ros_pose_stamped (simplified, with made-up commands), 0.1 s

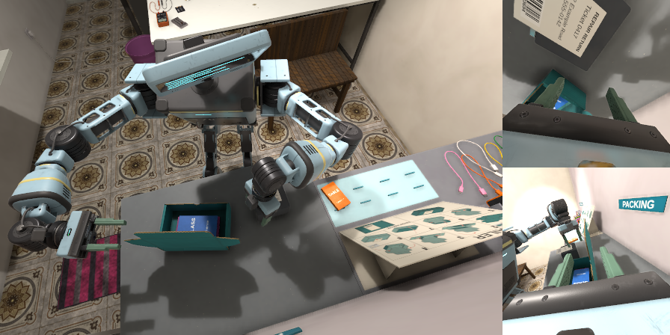R 648 -178 258, -4 99 -11, 100 4 0, 50. L 541 179 127, 14 -17 -98, 82 57 1, 79. Base. Camera 788 196 862, -49 -4 -87, -2 100 -4
right_pose: {position: {x: 0.6476, y: -0.1783, z: 0.2581}, orientation: {x: -0.517, y: -0.536, z: -0.464, w: 0.481}}
right_gripper: {position: 0.0504}
left_pose: {position: {x: 0.5406, y: 0.1793, z: 0.1266}, orientation: {x: 0.460, y: 0.881, z: -0.044, w: 0.100}}
left_gripper: {position: 0.0787}
base: {forward: 0.0000, left: 0.0000, turn_left: 0.000}

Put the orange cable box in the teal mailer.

right_pose: {position: {x: 0.6476, y: -0.1783, z: 0.2569}, orientation: {x: -0.517, y: -0.535, z: -0.463, w: 0.481}}
left_pose: {position: {x: 0.5229, y: 0.2428, z: 0.1256}, orientation: {x: 0.324, y: 0.940, z: -0.029, w: 0.101}}
base: {forward: 0.0000, left: -0.0001, turn_left: 0.000}
